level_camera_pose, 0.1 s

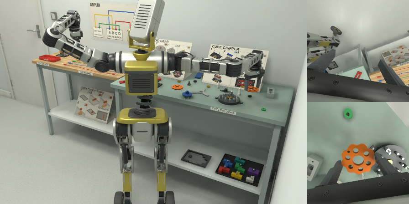R 622 672 1617, 1 100 0, -92 1 -40, 83. L -495 461 1760, 0 100 0, -43 0 90, 110. Base. Camera 778, 0 43 90, 100 0 0
R656668654501600500408501460083 L376615690500600500457500590110 B500500500

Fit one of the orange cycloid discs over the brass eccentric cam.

R639668658500600500412500453076
